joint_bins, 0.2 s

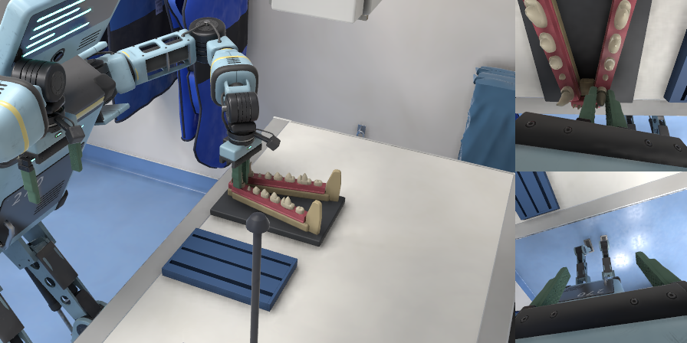R joints 149 36 -74 131 -48 97 -79, 271 -125 296, 0 0 -100, 0 -100 0, 110. L joints 136 66 -112 119 -86 82 -139, 436 325 76, 0 0 -100, -18 -98 0, 16. Torso joints 392. Base. Camera 1052 -907 1015, -35 76 -55, 90 44 3

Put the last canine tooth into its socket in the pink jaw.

128 128 128 128 128 128 128 255 128 128 128 128 128 128 128 69 128 128 128 128
